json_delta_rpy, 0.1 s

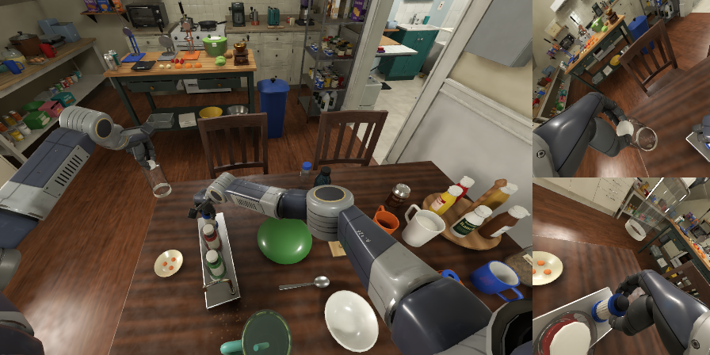R 580 186 131, 0 0 -100, 66 75 0, 38, tips 16 18 125, 24 72 126, 6 71 126, -10 43 56, -22 41 51. L 646 341 335, 0 0 -100, -100 -5 0, 23, tips 15 -25 124, 21 -64 125, 2 -63 125, -10 -43 56, -22 -42 51. Base. Camera 116 -3 777, 70 -5 -71, -7 -100 0

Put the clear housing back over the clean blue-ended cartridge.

{"right": {"position": {"x": 0.4, "y": -0.3, "z": 9.7}, "rotation": {"roll": 0.0, "pitch": 0.0, "yaw": -0.3}, "grip": 0.47, "thumb": {"thumb_x": -0.1, "thumb_y": -2.7, "thumb_z": 0.0}, "index": {"index_x": 0.1, "index_y": 2.9, "index_z": 0.1}, "middle": {"middle_x": 0.0, "middle_y": 3.4, "middle_z": 0.0}, "ring": {"ring_x": 0.3, "ring_y": 0.1, "ring_z": 1.3}}, "left": {"grip": 0.08}}
